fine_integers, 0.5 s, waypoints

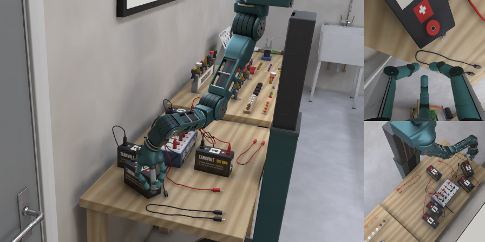R 288 434 91, -13 2 -99, -99 4 13, 26, tips 0 -21 152, 19 11 153, -19 11 153. Base. Camera -135 1632 888, 25 -89 -39, -95 -29 6
28801,43352,9070,21215,-22045,-1552,2616,0,-2092,15230,1855,1071,15267,-1888,1090,15283,0,0,0

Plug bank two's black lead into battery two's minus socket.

26289,40208,7268,24489,-14297,3209,2615,0,-2064,15274,1911,1061,15271,-1879,1085,15287,1,0,3
